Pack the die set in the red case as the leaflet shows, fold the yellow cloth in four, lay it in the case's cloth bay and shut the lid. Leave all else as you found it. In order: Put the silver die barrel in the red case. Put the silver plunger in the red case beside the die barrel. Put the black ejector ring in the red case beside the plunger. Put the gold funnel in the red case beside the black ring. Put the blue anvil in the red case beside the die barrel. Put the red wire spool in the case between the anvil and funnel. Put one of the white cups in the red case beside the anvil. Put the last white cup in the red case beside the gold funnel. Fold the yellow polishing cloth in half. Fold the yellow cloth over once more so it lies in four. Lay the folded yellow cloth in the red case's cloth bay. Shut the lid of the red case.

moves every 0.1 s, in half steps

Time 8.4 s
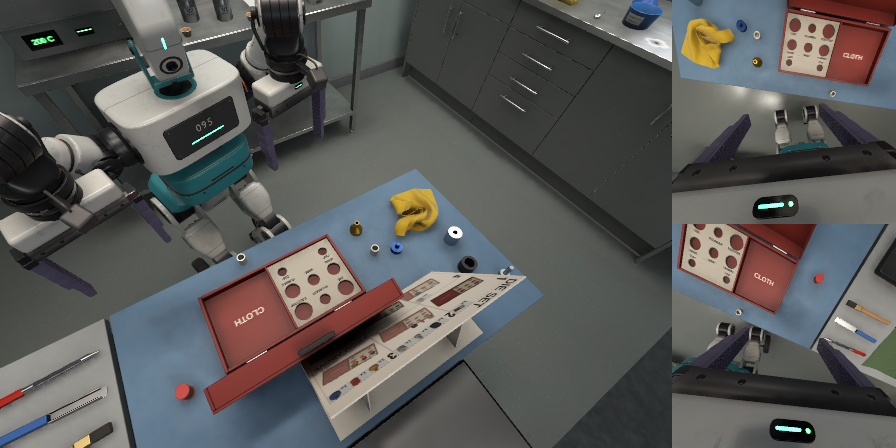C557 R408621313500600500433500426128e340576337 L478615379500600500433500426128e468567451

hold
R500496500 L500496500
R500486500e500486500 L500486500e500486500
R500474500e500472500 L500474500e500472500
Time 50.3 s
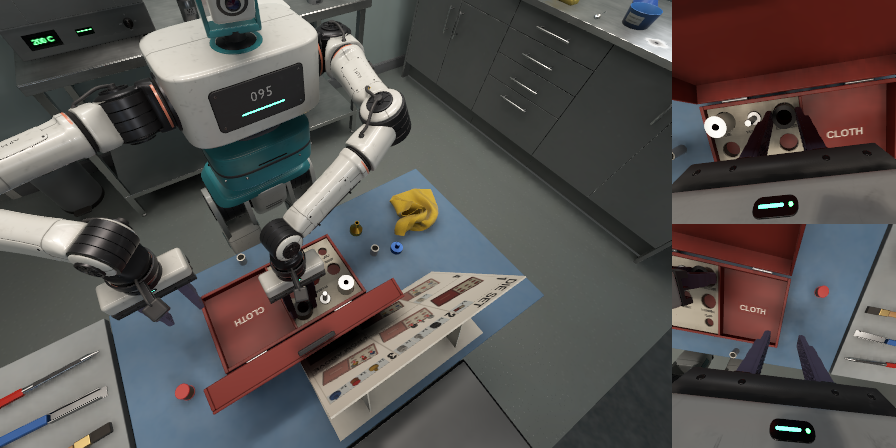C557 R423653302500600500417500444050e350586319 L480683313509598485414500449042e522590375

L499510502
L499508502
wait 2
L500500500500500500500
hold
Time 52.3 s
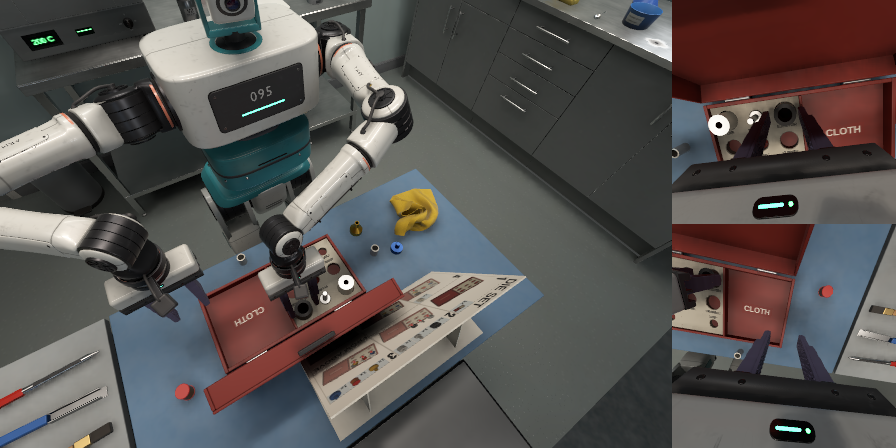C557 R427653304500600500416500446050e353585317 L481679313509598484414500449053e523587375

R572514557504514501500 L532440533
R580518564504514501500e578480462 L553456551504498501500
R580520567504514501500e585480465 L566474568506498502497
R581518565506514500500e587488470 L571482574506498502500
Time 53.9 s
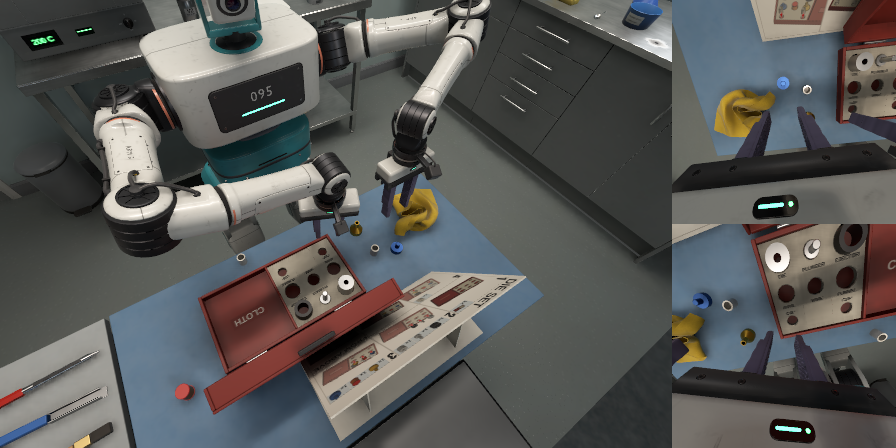C557 R497669361498599514401500487040e435585314 L540657373502600495416499445050e572575443

R581518562504512498500e574518549 L573484574507498501500
R575518560503514500500 L575484573507498501500
R563518552503512500500 L566486568
R542522531501506498500 L551490552504498501500
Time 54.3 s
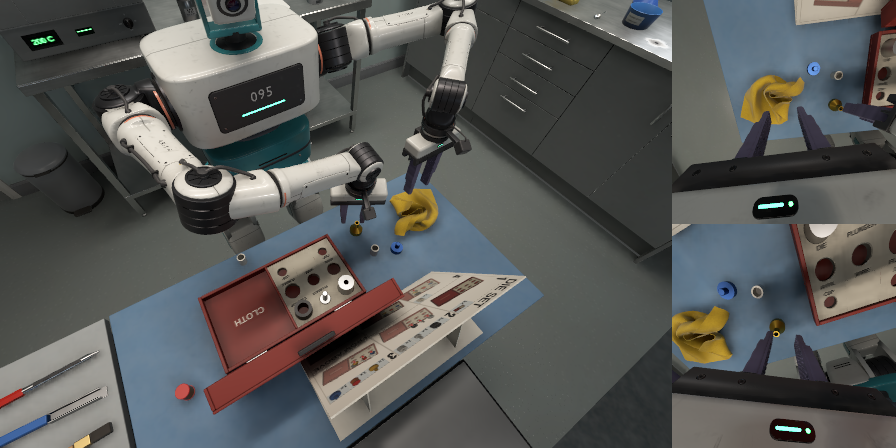C557 R513673374499599517400499497040e451589325 L555654389500600498417499445050e572581464

R519522511501504498500 L532494530
R506514502 L515496510
hold
R500502500
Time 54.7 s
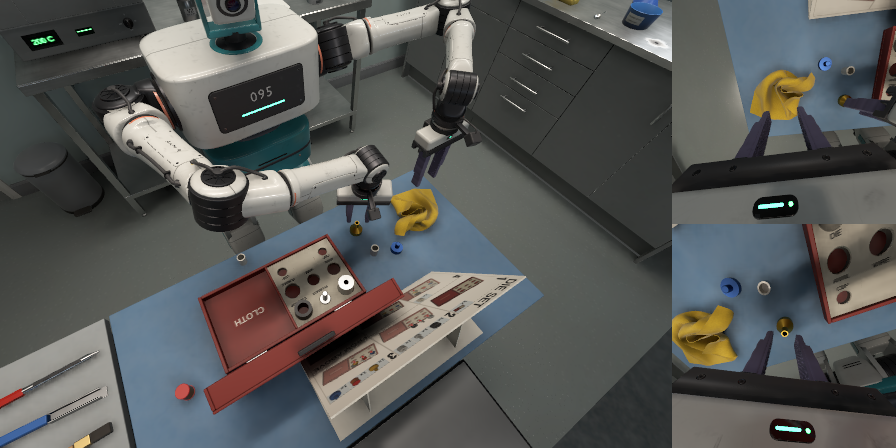C557 R516676376499598517400499499040e453592327 L560653393500600500417500444050e571583468

L500500500
hold
hold
R501514498
R501530498
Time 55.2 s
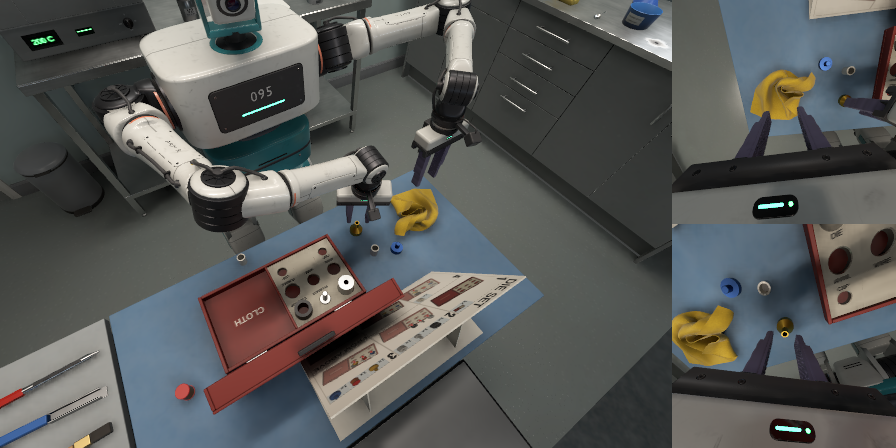C557 R516677376500598517400500499040e453592327 L560653393500600500417500444050e571583468

R500538500
R500536500
R500520500
R500506500
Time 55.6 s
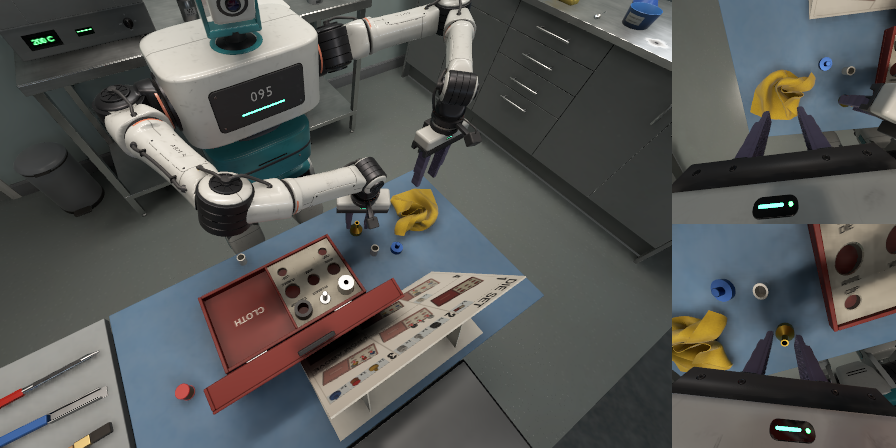C557 R516684376499598517400500499040e454596328 L560653393500600500417500444050e571583468

hold
R501500498500500500460
hold
R500500500
hold
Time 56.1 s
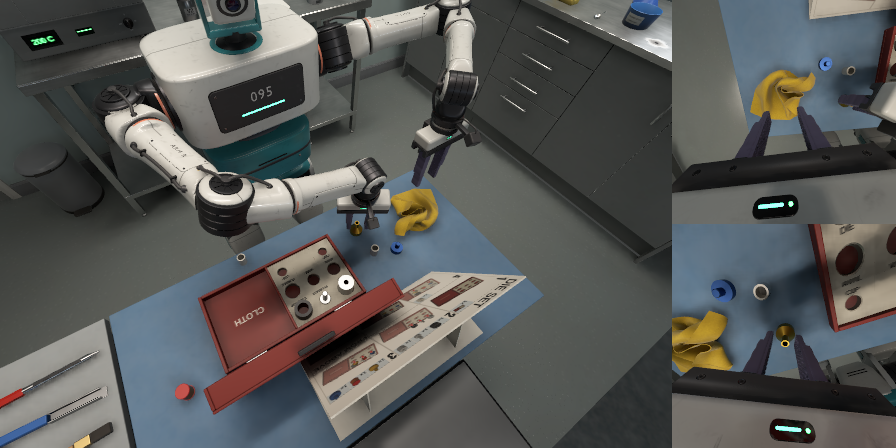C557 R516684376499598517400500499032e454596328 L560653393500600500417500444050e571583468

hold
hold
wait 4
R500496500
R500482500
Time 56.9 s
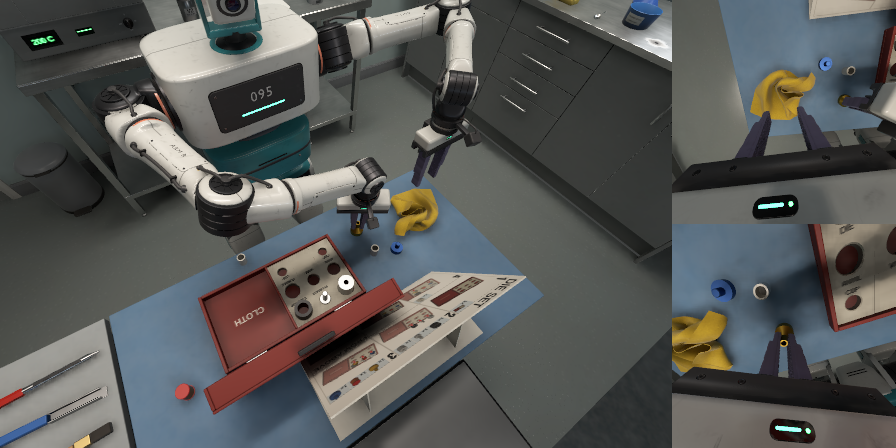C557 R516684376499598517400500499013e454596328 L560653393500600500417500444050e571583468

R497466497
R489452488
R478444476
R460460455
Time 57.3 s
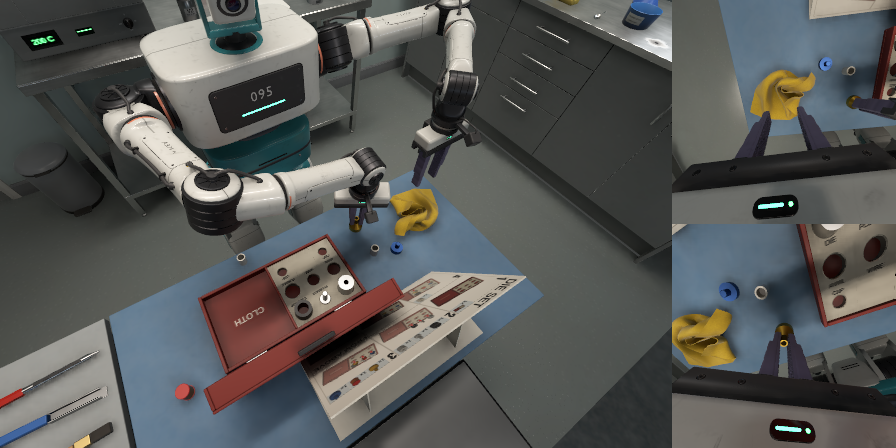C557 R514676374500598517400500499013e450590324 L560653393500600500417500444050e571583468

R445480439
R437494429 L500500500
R434498427
R432500425e425488459
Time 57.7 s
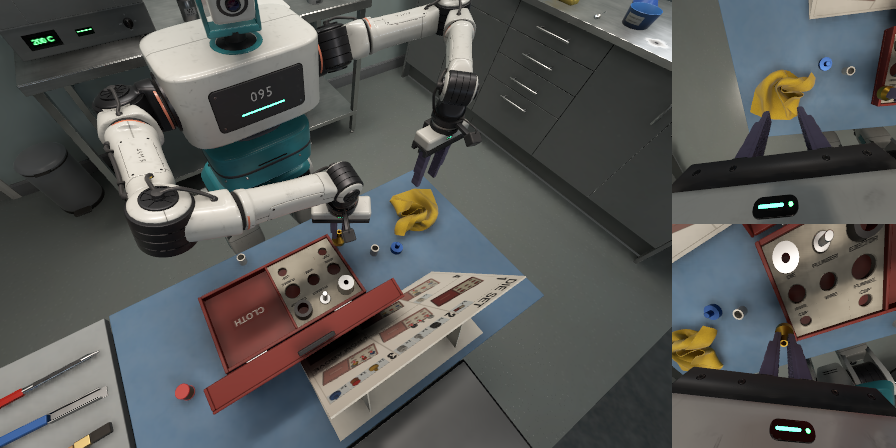C557 R500672358500598518400500499013e435588313 L560653393500600500417500444050e571583468

R434500424
R434502424
R432502425
R434500427
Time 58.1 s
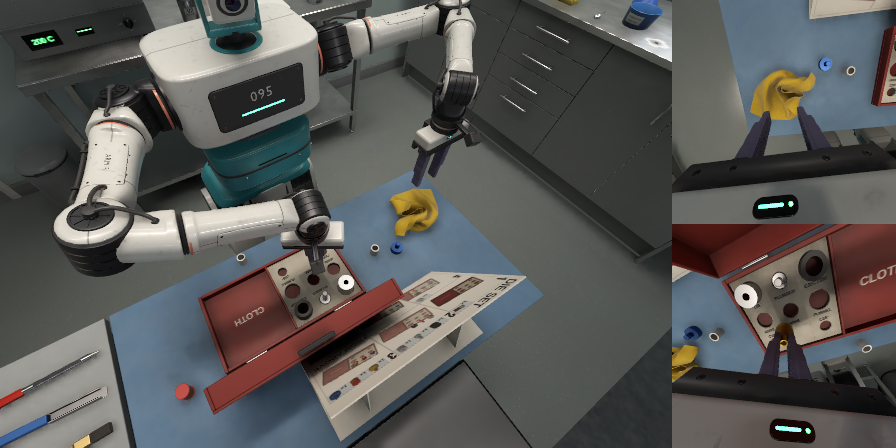C557 R485672341500598518400500499013e416587306 L560653393500600500417500444050e571583468

R435500428
R445506439
R458512453
R477520472e476504497
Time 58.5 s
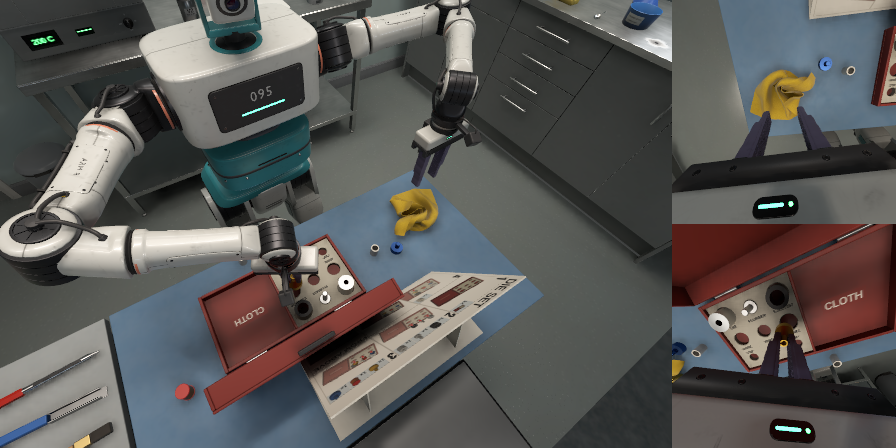C557 R473673328500598518400500499013e402588303 L560653393500600500417500444050e571583468

R491526487e493504499
R495520496
R498510499
hold
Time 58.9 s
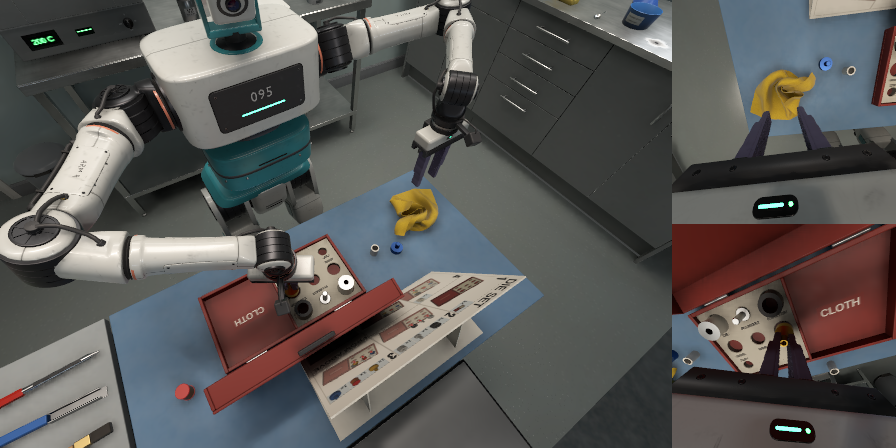C557 R472678326499598517400500499013e401589303 L560653393500600500417500444050e571583468

hold
hold
R502500501
R503502503
R503504503
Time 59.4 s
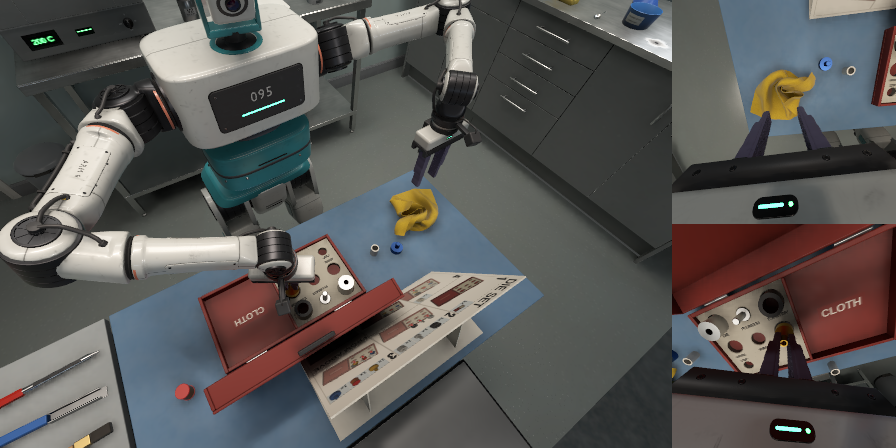C557 R472678326499598517400500499013e401589303 L560653393500600500417500444050e571583468

R502506501
R500510500
R500512500
R500510500
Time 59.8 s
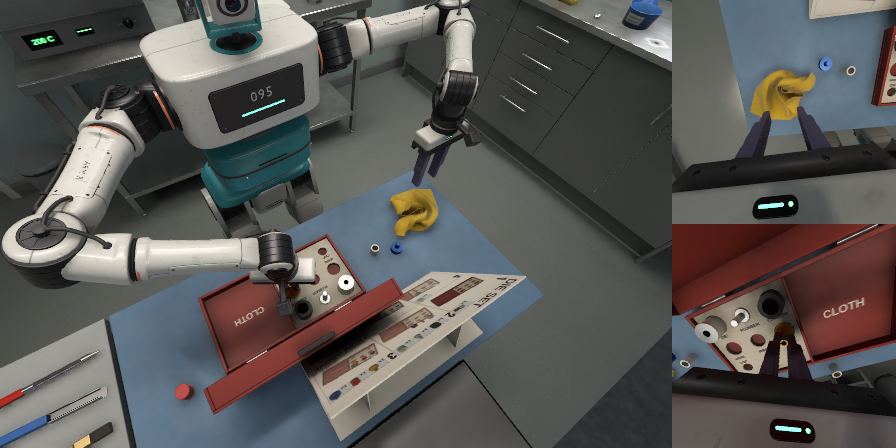C557 R472680327499598518400500499013e402590303 L560653393500600500417500444050e571583468

R500508500
R500510500
R500510500
R500508500
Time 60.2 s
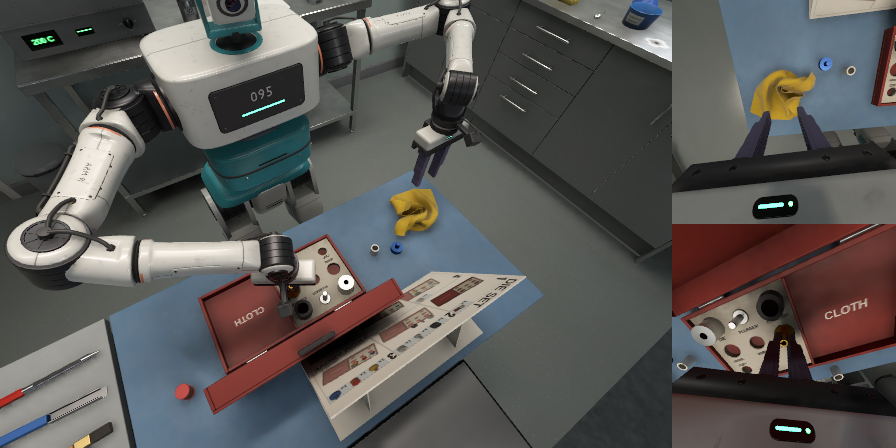C557 R472682327499598517400500499013e402592303 L560653393500600500417500444050e571583468

hold
hold
R500502500500500500510 L496502489
L490508475500502500489
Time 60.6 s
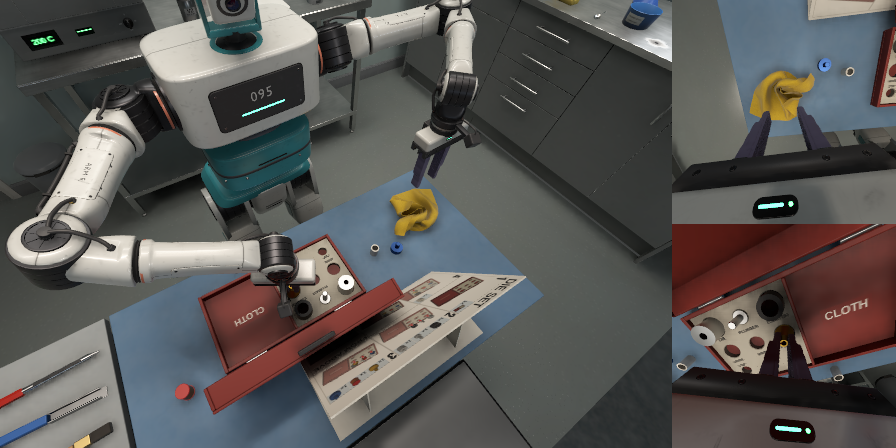C557 R472682327499598517400500499013e402592303 L559653393500600500417500444050e571582467

L481526457
R500498500 L473542440500502500500e509480426
R498484499 L470550431500504500500
R494466492 L468550430
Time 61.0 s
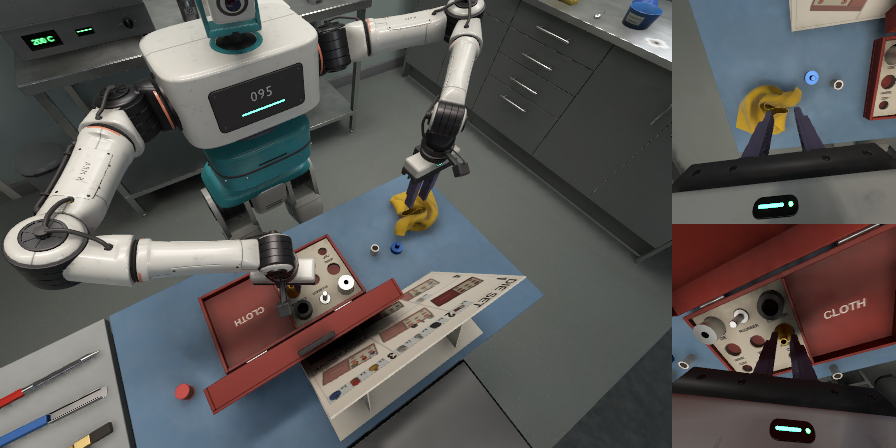C557 R472680326499598517400500499023e402591303 L553663379500600501416501446039e573579451

R477458475498498499500 L465552430497504500500
R459460456496496499533 L467550429497504500500
R442478439494494500500 L470548431
R434496427494494500500 L473544440497502500500
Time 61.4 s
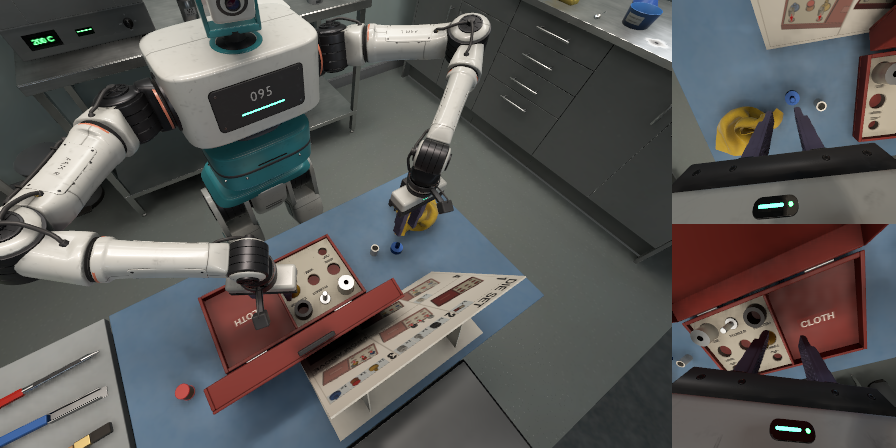C557 R462674315500599514400500495056e391587303 L546674364500600501415500448039e572581432

R431504424494494500500e431496509 L483538462
R429504423493492499500e437496512 L492530482e494506476
R429504423493492499500 L497518495e496502486
R428506424493494502500 L500506497
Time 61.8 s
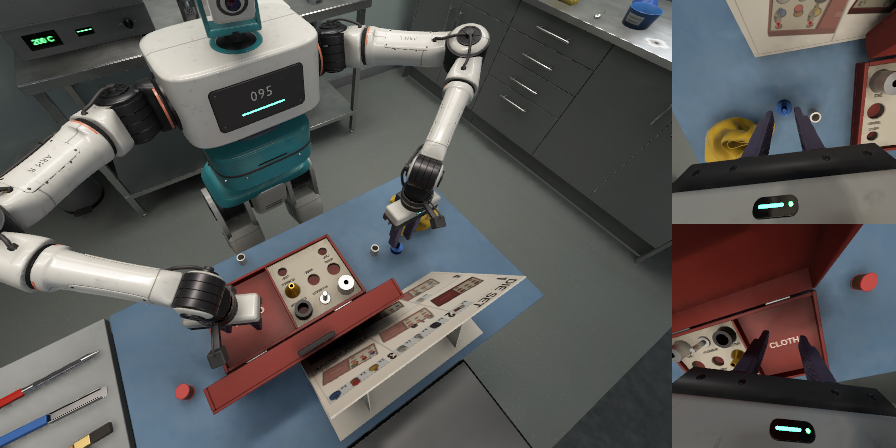C557 R446674298500600509401501490056e376587306 L544679360500600500414500449039e570583425

R428506424493494502500 L500504500500500500500
R431504424492494501500
R431504424493494499500
R429504423493494499500
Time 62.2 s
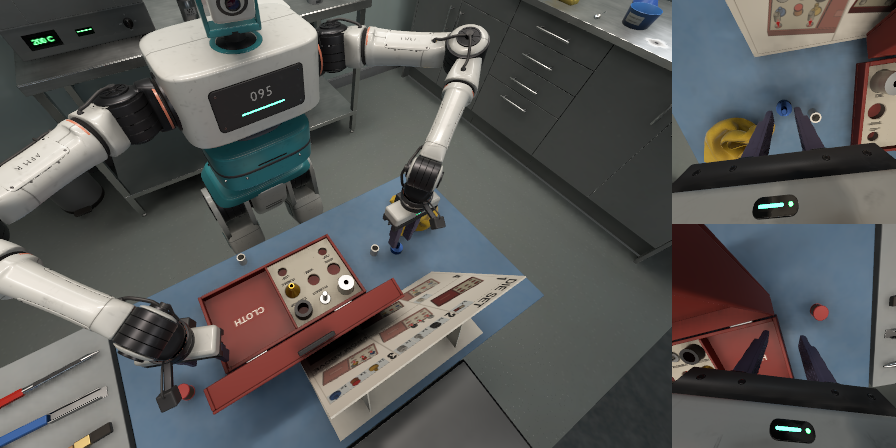C557 R430675281500600505401501485056e366589310 L544680360500600500414500449039e570584424

R432504425492494501500
R438506434493494502500e481500510
R457512452494496500500
R478516473
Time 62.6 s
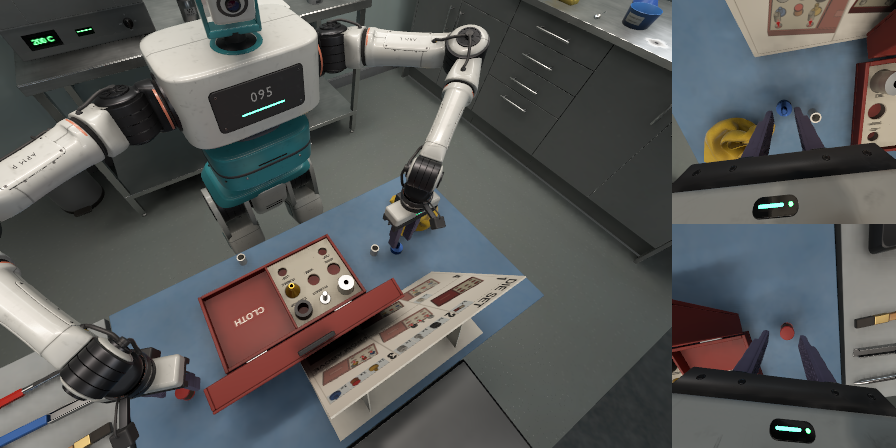C557 R419678269500600500402500481056e360590312 L544680360500600500414500449039e570584425

R491514489
R497508497
R500504500
hold
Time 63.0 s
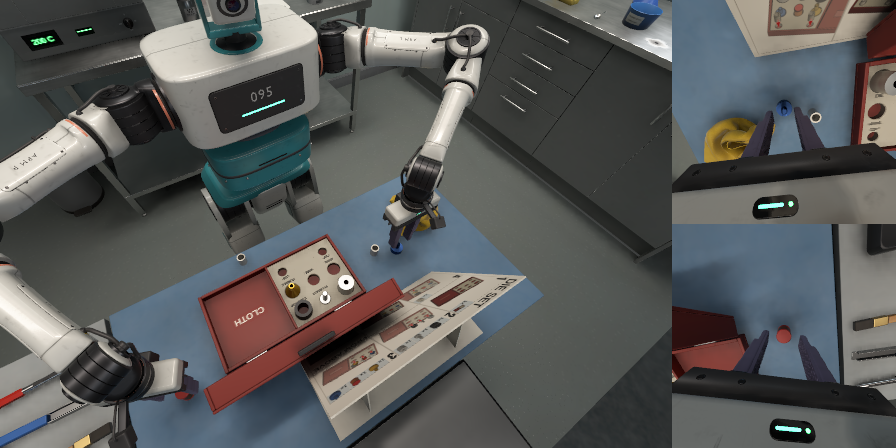C557 R418679268500600500402500481056e360591312 L544680360500600500414500449039e570584425

hold
L501514498
L500528497
L497534497
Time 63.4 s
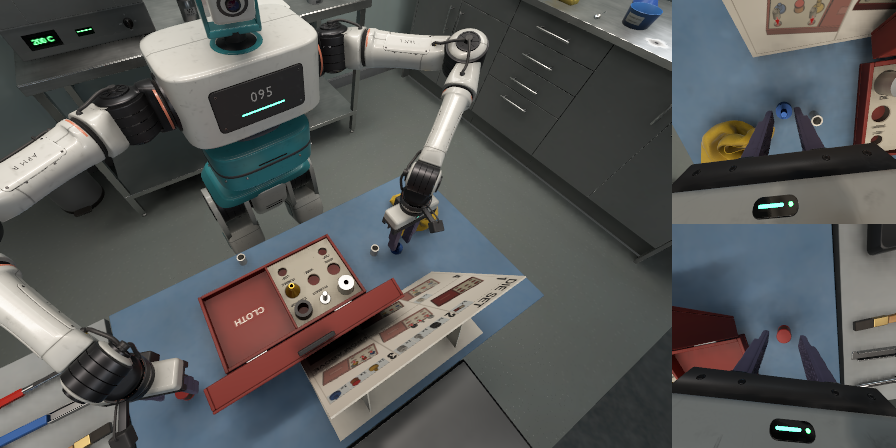C557 R418679268500600500402500481056e360591312 L544684359500600500414500448039e570586424

L497532497
L500518497
L500506500
L500500500
L500500500500500500462
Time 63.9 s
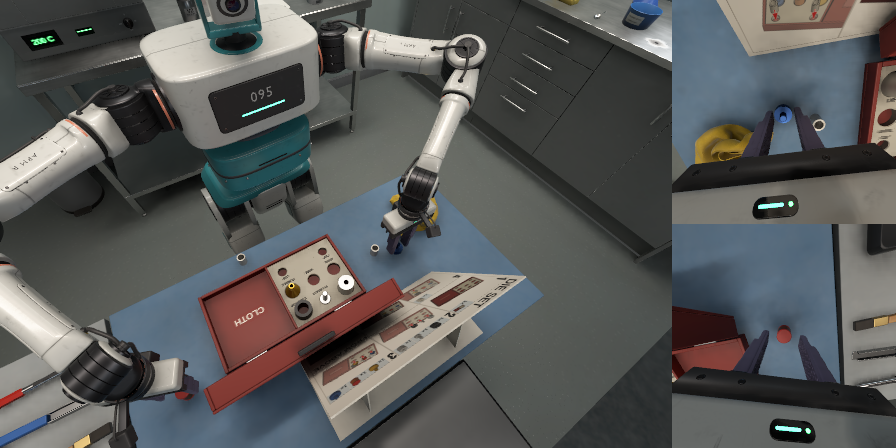C557 R418679268500600500402500481056e360591312 L544687359500600500414500449039e570588422

hold
hold
hold
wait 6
L500496500
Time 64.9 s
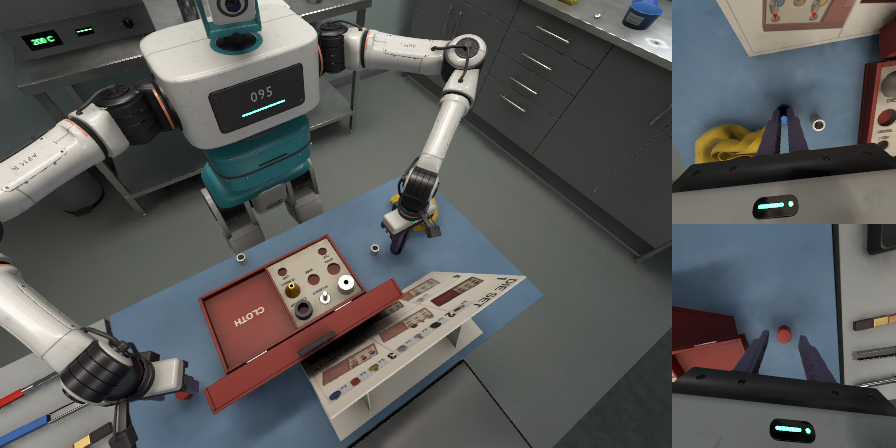C557 R418679268500600500402500481056e360591312 L544687359500600500414500449012e570588422

L500480500
L496462499
L481448494
L464446487
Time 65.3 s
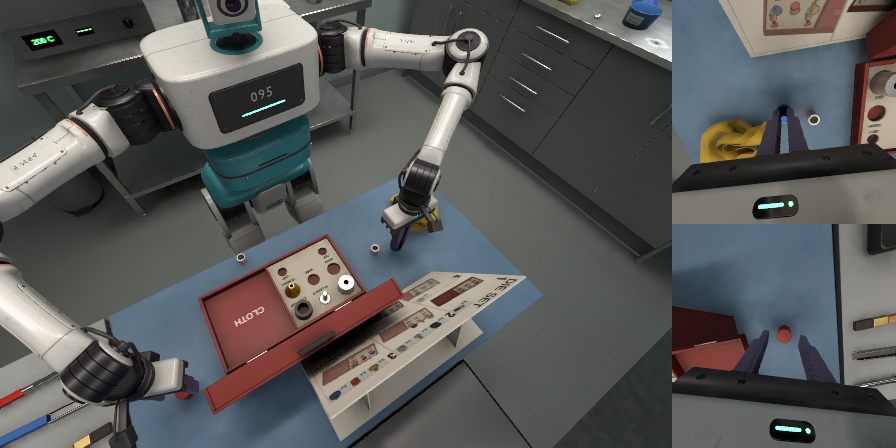C557 R418679268500600500402500481056e360591312 L542680359500600500414500448012e570585423

L437462475e482474460
L415482466e471482438
L404494462e462494425
L401500462e459500428
